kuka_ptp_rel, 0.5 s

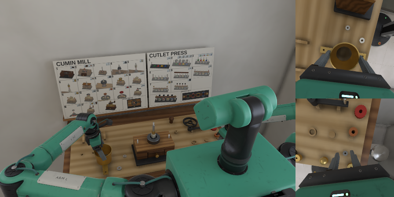R joints 107 67 -125 129 -110 61 51, 478 -303 51, 25 7 -97, 26 -96 0, 35. L joints 84 65 -90 104 -81 77 -54, 551 336 85, -2 -26 -97, -100 2 2, 91. Torso joints 641. Camera -290 343 932, 80 -23 -55, -27 -96 0

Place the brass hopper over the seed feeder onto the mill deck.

R: PTP_REL {A1 -2.19, A2 0.35, A3 2.17, A4 -0.17, A5 -0.44, A6 0.65, A7 -0.28}
L: PTP_REL {A1 8.69, A2 -1.15, A3 3.10, A4 5.27, A5 0.78, A6 4.75, A7 29.24}
L: GRIP(81.5)
SET_torso({t1 2.1})
